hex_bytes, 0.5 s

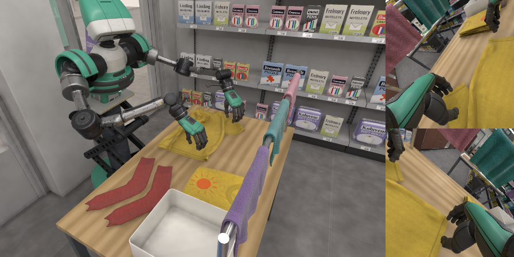R 5 597 798, 1 100 0, 89 -1 -46, 40, tips 15 19 124, 21 74 126, 4 75 125, -12 75 122, -27 77 109. L 185 598 1009, -1 100 1, -49 -1 87, 40, tips 15 -19 124, 21 -74 125, 4 -74 125, -13 -75 121, -27 -76 109. Base. Camera 666, -1 55 84, 100 2 0

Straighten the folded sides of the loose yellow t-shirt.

8008017F880A7FF80094B8008008008008008008008008008008008008008008008048027FD800800800949800800800800800800800800800800800800800800800A66800800
